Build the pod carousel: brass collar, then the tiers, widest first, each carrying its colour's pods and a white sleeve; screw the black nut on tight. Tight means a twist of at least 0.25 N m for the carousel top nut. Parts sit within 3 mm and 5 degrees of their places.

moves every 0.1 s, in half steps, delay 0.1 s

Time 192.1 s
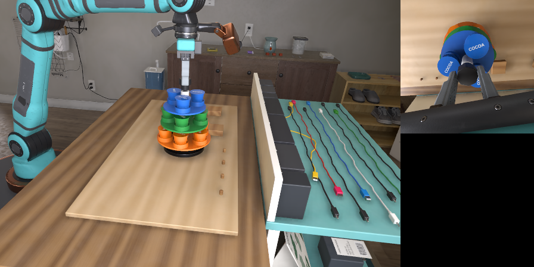C527 R489562461500600500516500599035

R497500505500660500500
R497500505500660500500
R497500505500660500500
R497500505500662500500
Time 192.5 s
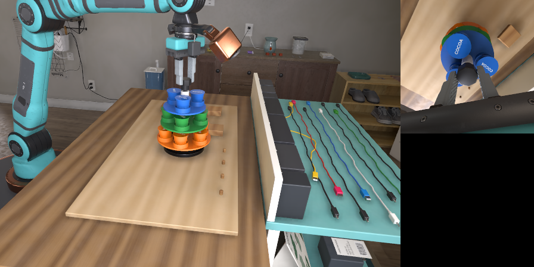C527 R489562461500600500583500555035

R497500505500662500500
R497500505500662500500
R497500505500660500500
R497500505500660500500
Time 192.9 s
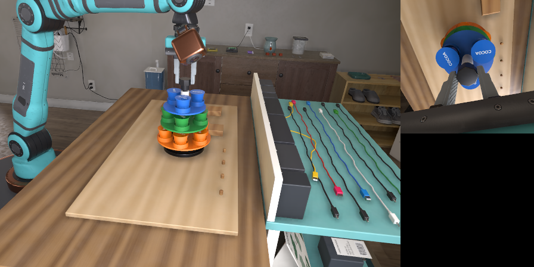C527 R489562461500600500597500476035

R497500505500660500500
R497500505500660500500
R497500505500662500500
R497500505500662500500
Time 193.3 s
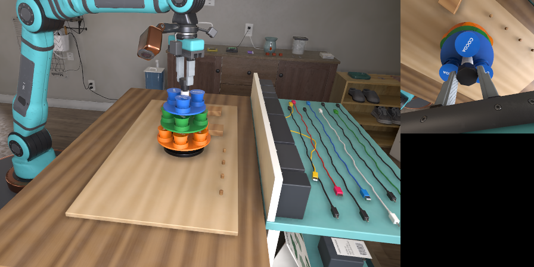C527 R489562461500600500548500412035

R497500505500654500500
R497500505500614500500
R497500503500570500500
hold
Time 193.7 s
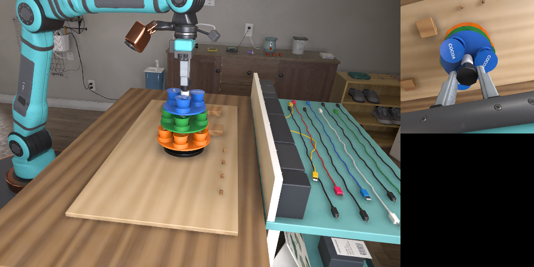C527 R489562461500600500484500401035

hold
hold
hold
R497500505500500500510
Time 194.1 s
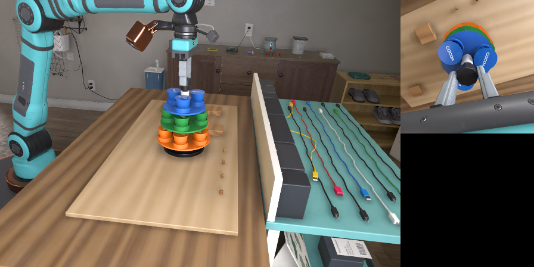C527 R489562461500600500479500402035

hold
hold
R499496502
R498496500500492500500
R498496500500456500500
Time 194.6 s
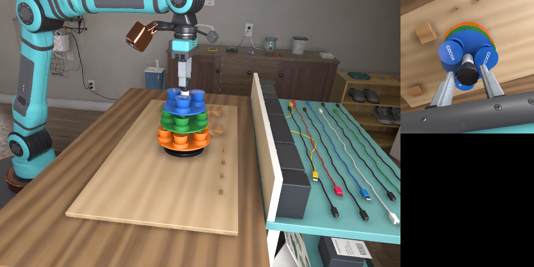C527 R489562461500600500479500402045

R499496502500414500500
R499496502500378500500
R499496502500360500500
R499498502500352498500
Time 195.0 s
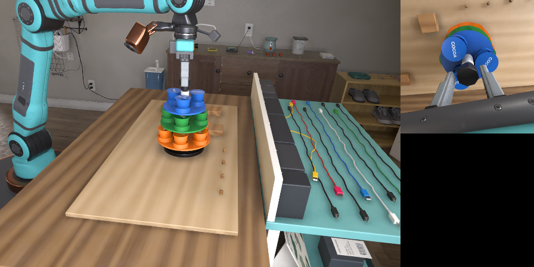C527 R489562461500600501520501402045

R499498502500350498500
R497498503498348499500
R497496503498348499500
R497496503498348499500
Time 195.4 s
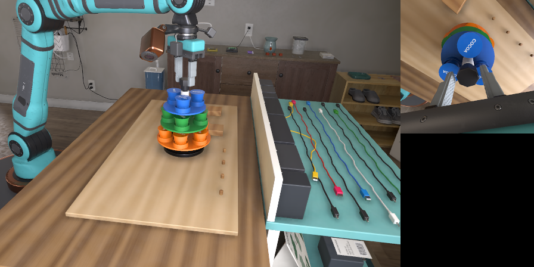C527 R489562461500600501583500444045

R499496502500348500500
R498496500500348500500
R498498500500348500500
R498498500500350498500
